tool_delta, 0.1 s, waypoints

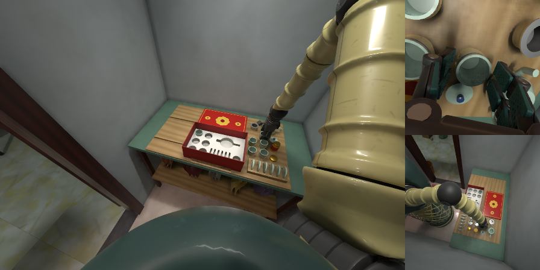R 427 667 643, 6 98 19, 30 -20 93, 60. Base. Head -14 47. Camera 732, 0 73 69, 100 0 0

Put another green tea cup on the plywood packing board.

R501502501500500500503 B500500500 E501500
